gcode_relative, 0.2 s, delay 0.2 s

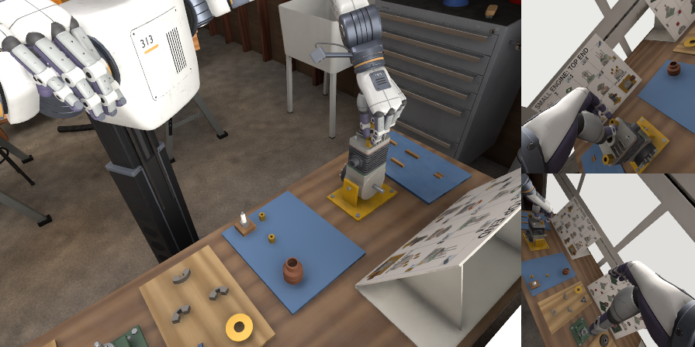R 293 -344 495, 0 0 -100, 100 0 0, 96, tips 15 -12 123, 21 106 124, 4 106 125, -13 107 122, -28 104 102. L 593 41 221, 0 0 -100, -68 73 0, 5, tips 16 -32 125, 16 -60 125, 7 -45 63, -10 -42 56, -22 -41 51. Base. Camera 659 -577 668, -37 65 -67, 91 41 -10

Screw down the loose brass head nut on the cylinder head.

T2 G91 G1 X-0.4 Y0.3 Z0.9 A0.0 B0.0 C19.7 S7.9
T2 M100 (thumb) -0.1 1.4 0.0
T2 M100 (index) -0.9 0.2 0.0
T2 M100 (middle) 0.1 0.0 2.9
T2 M100 (ring) 0.1 1.4 3.9
T2 M100 (little) -0.7 0.1 1.9
